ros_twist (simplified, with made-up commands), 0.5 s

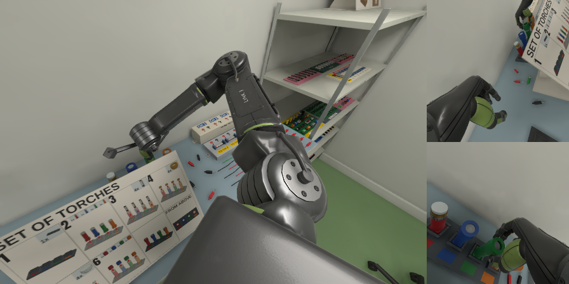R 490 -286 132, -2 -1 -100, 90 -44 -1, 31, tips 15 23 124, 23 70 125, 6 68 125, -10 42 59, -22 41 53. L 557 195 231, 0 0 -100, -50 87 0, 13, tips 15 -27 124, 15 -66 125, 7 -44 74, -10 -40 66, -21 -39 60. Base. Head -59 44. Camera 66 -71 618, 37 -62 -70, -86 -51 0

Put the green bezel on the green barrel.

right_twist: {linear: {x: 0.000, y: 0.000, z: -0.006}, angular: {x: 0.00, y: 0.00, z: -0.04}}
right_gripper: {position: 0.016}
right_thumb: {thumb_x: 0.001, thumb_y: 0.003, thumb_z: 0.000}
right_index: {index_x: 0.000, index_y: 0.000, index_z: 0.000}
right_middle: {middle_x: 0.000, middle_y: 0.000, middle_z: 0.000}
right_ring: {ring_x: 0.000, ring_y: 0.000, ring_z: 0.000}
right_little: {little_x: 0.000, little_y: 0.000, little_z: 0.000}
left_twist: {linear: {x: 0.000, y: 0.000, z: 0.000}, angular: {x: 0.00, y: 0.00, z: 0.00}}
left_gripper: {position: 0.012}
left_thumb: {thumb_x: 0.000, thumb_y: 0.000, thumb_z: 0.000}
left_index: {index_x: 0.000, index_y: 0.000, index_z: 0.000}
left_middle: {middle_x: 0.000, middle_y: 0.000, middle_z: 0.000}
left_ring: {ring_x: 0.000, ring_y: 0.000, ring_z: 0.000}
left_little: {little_x: 0.000, little_y: 0.000, little_z: 0.000}
cmd_vel: {linear: {x: 0.000, y: 0.000}, angular: {z: 0.000}}
head: {pan: 0.00, tilt: 0.00}
